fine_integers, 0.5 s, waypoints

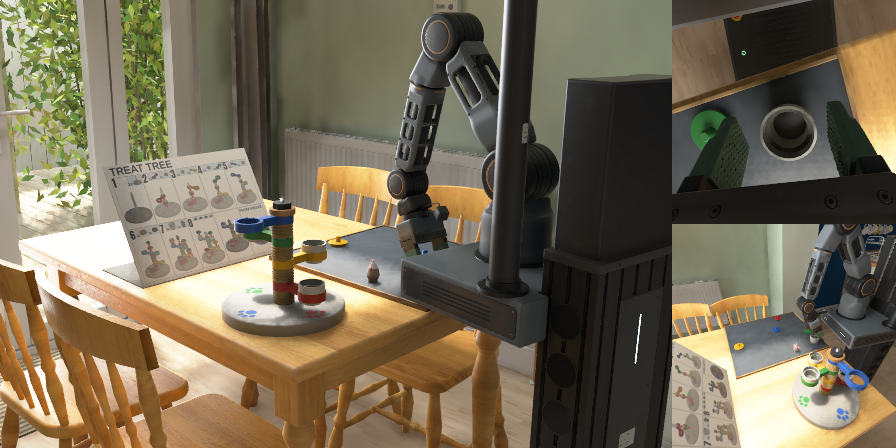R 272 26 80, -44 0 -90, -1 100 0, 69. Base. Camera -903 1136 592, 78 -57 -25, -59 -81 0
27232,2561,7985,169,-26810,-12,6866,0,0,0

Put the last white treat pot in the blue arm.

27351,2588,5598,165,-26811,-11,6866,15,5,0
